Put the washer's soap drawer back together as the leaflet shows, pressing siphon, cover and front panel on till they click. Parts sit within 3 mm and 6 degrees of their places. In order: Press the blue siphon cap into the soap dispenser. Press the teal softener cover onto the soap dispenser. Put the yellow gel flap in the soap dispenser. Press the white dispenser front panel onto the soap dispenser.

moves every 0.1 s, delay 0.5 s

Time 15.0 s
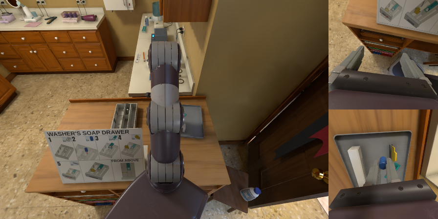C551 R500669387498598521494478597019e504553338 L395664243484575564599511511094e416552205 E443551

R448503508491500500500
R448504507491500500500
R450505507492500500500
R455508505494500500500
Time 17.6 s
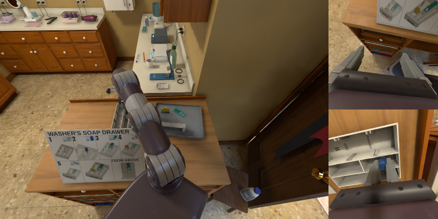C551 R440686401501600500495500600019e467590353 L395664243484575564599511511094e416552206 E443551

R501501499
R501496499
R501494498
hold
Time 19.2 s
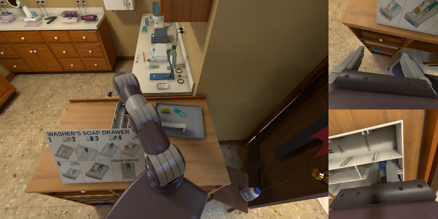C551 R440690400501600500495500600028e467591352 L395664243484575564599511511094e417552205 E443551

hold
hold
R501499499
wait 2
R501485499
R503472499501498500500
R512470500502488501500
R522476502502477502496
R530483503504471502500
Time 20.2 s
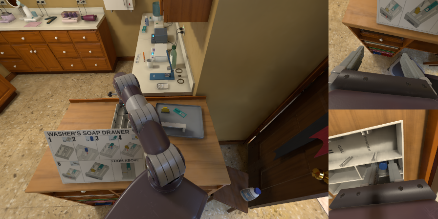C551 R440690400501600500495500600028e467591352 L395664243484575564599511511094e417552205 E443551

R536488503505469501500
R540490503507469500500
R543492503509469499500
R546493502509469498500
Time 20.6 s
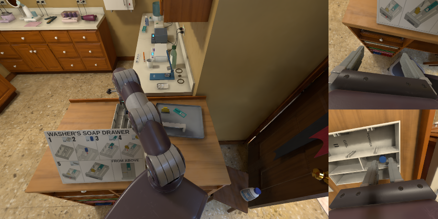C551 R444680401499600502482498598028e472581350 L395664243484575564599511511094e417552205 E443551

R548494502510469497500
R548495501509469497500e529484499 Le501500500
R548495499508469496500
R549496498507469496500
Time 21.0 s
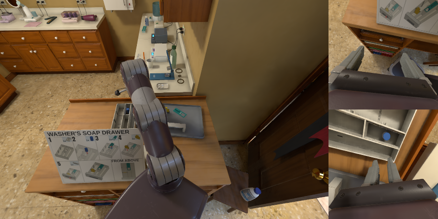C551 R460675403495599510440489579024e482570348 L395664243484575564599511511094e416552205 E443551

R550498496506468496500
R549498495505468496500
R549499493504468496500
R548500492504468496500
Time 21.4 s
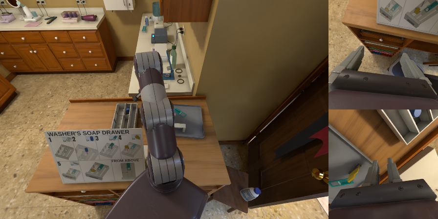C551 R480674404490597521410482540024e496564348 L395665243484575564599511511094e416553205 E443551

R546501492505468496500
R542504492505469496500
R538506493506470496500
R531506495507474497500
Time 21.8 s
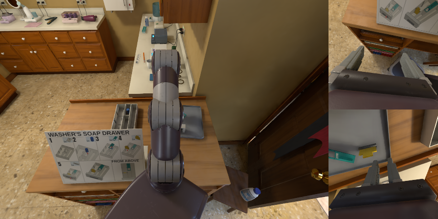C551 R502674402484596523401485493024e510564346 L395665243484575564599511511094e416554205 E443551

R523507495506479497500
R516506496505485497500
R510504497503490498500
R504501498502495499500
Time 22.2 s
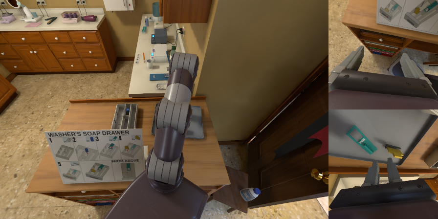C551 R521675400478595521415492447024e524567345 L394665243484575564599511511094e416554205 E443551

hold
hold
hold
hold
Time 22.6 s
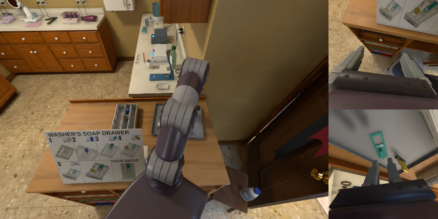C551 R531679398474594522434500425024e529571345 L394665243484575564599511511094e416554205 E443551

hold
R499499499
hold
hold
hold
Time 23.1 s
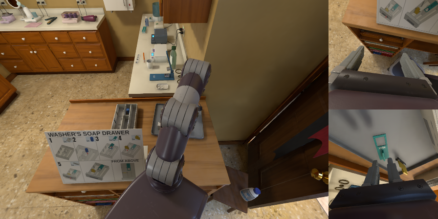C551 R531679398474594523436501423024e530571344 L394665243484575564599511511094e416554205 E443551

R495510504
R490522508
R489526509500501500500
R491524507
R493519505
R495513503
R498506501
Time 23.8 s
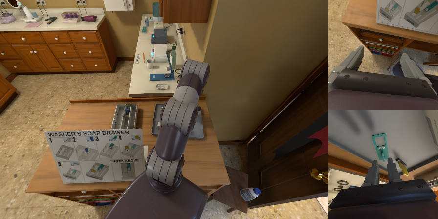C551 R530682400474594522436501423024e529572346 L394665243484575564599511511094e416554206 E443551

hold
hold
hold
R500499499500500501476
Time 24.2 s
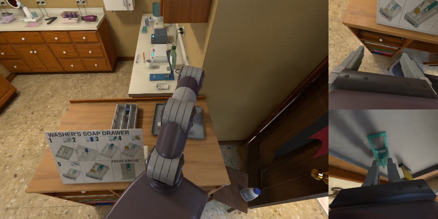C551 R526693403474594522436501423024e528582351 L394665243484575564599511511094e416554205 E443551

hold
R500499499500500500500
hold
R499491499
R499476499
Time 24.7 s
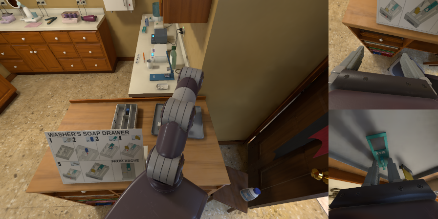C551 R526694403474594522436501423024e528583351 L394665243484575564599511511094e416554205 E443551

R493464501500503499500
R482458505499507498500
R468464509497509497500
R456476511496511496500
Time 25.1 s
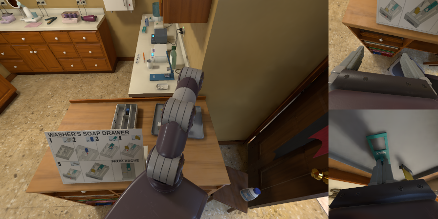C551 R526693403474594522436500423005e528582351 L394665243484575564599511511094e416554205 E443551

R450487512495512496500
R448492511496512496500
R447494510497512496500
R447496508498513496500
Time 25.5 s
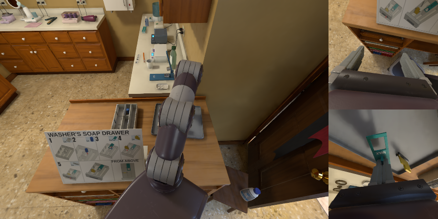C551 R520678405478595524430502428005e520569348 L394665243484575564599511511094e416554205 E443551

R447496505500513497500
R446497501503513497500
R446498497505513497500
R447498494507514498500
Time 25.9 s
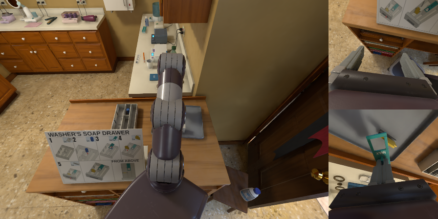C551 R499673410489597520419503442005e503567349 L395665243484575564599511511094e416553205 E443551

R448500491509514499500
R448502489510513499500
R451504488510513500500
R458508488510513500500
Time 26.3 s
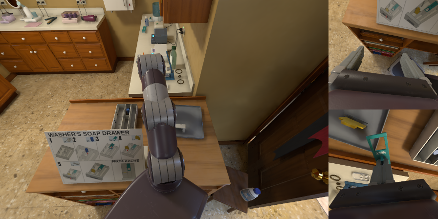C551 R478672412498598522410508456005e491569349 L395665243484575564599511511094e416553205 E443551

R469510489508511500500
R480509492505508500500
R489506495503504500500
R496502497
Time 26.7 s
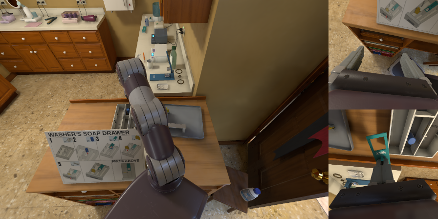C551 R452673408508593535403516479005e470572343 L395665243484575564599511511094e417553205 E443551

R501500498500501501500
hold
R501499500
R501501500
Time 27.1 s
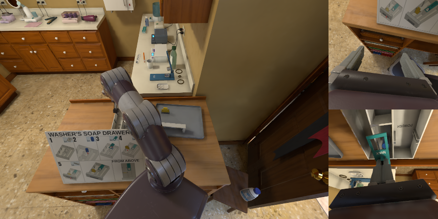C551 R440677404514589542402518495005e462578339 L395665243484575564599511511094e417553205 E443551

R503505500499501500500
R503507501
R502506501
R500503499
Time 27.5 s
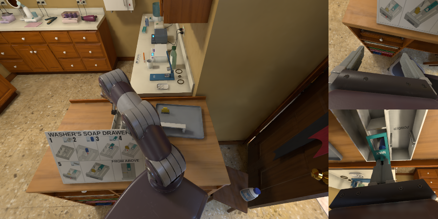C551 R439678404514589543402517496005e462578339 L395665243484575564599511511094e417553205 E443551

R499501496
R499501496499500502500
R500502498496500507500
R502504500494500510500
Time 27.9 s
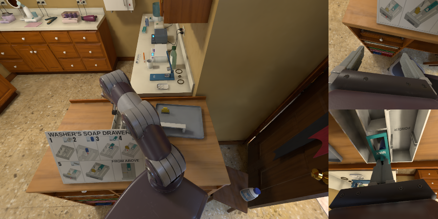C551 R440680404514590542402517497005e462580340 L395665243484575564599511511094e417553205 E443551

R502505500494500511500
R502506500496500509500
R501507500498500505500
R501511499
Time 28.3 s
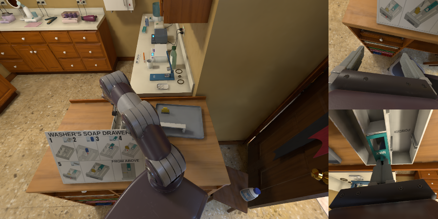C551 R439682403512591540401515497005e463580341 L395665243484575564599511511094e417553205 E443551

R501514499
R501515499
R502515499
R502507500
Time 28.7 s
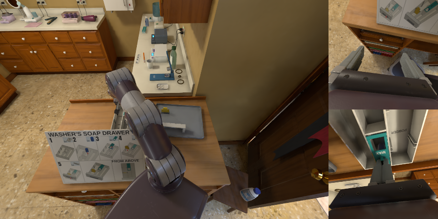C551 R439683404500594535400501496005e466579344 L395665243484575564599511511094e416554206 E443551

R502499499
R502496499
R502495499
hold
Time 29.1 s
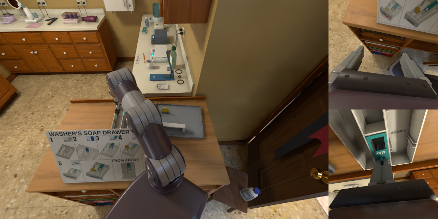C551 R439684405499594534400500496005e466580345 L394665243484575564599511511094e416554207 E443551

hold
hold
hold
R500501499
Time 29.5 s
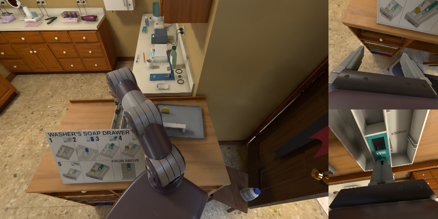C551 R440684404499594534400500496005e467579343 L395665243484575564599511511094e417553205 E443551

R500503499500500500510
R500502498500500500508
hold
hold
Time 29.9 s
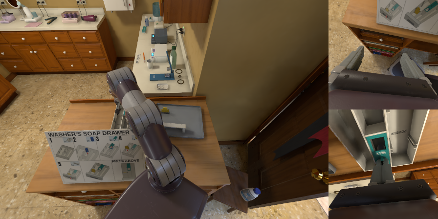C551 R440683404499594534400500496005e467579344 L395665243484575564599511511094e417553205 E443551

hold
hold
R501499499
hold
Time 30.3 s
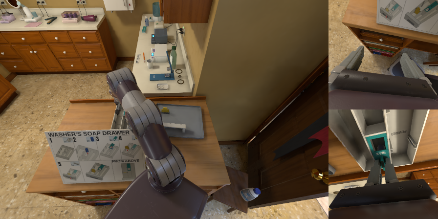C551 R439684404499594534400500496013e466580344 L395665243484575564599511511094e417553205 E443551

R502499499
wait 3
R502486499
R506474499499500500533
R522472499499501501500
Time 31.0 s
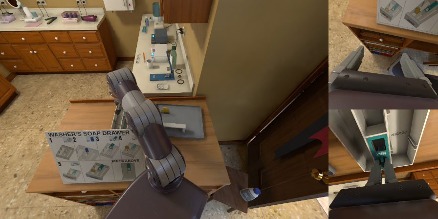C551 R440684404499594534400500496013e467580344 L395665243484575564599511511094e417553205 E443551

R538478498499502501500
R546483497499503502500
R549487497499503503500
R550490496499502502500
